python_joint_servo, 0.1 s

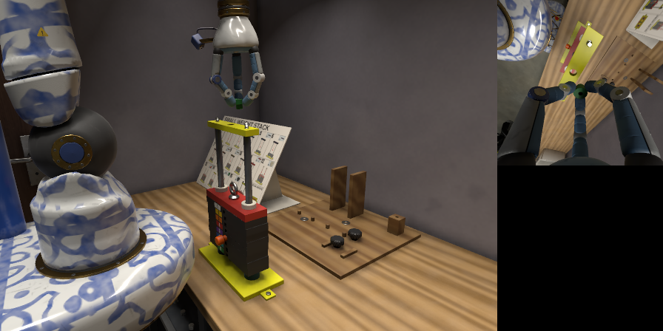R joints 9 -10 15 114 2 75 6, 362 41 382, 2 -1 -100, 100 -2 2, 17, tips 0 -16 146, 15 8 146, -14 8 146. Torso joints 578. Base. Camera 31 -518 431, 51 81 -28, 84 -54 -3
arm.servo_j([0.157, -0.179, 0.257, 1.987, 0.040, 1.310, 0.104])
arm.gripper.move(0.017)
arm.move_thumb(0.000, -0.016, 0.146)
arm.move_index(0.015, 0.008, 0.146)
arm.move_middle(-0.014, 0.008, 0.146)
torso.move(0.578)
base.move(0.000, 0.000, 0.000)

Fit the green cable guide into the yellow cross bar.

arm.servo_j([0.146, -0.218, 0.263, 2.047, 0.054, 1.299, 0.111])
arm.gripper.move(0.002)
arm.move_thumb(0.000, -0.006, 0.141)
arm.move_index(0.003, 0.001, 0.140)
arm.move_middle(-0.003, 0.001, 0.140)
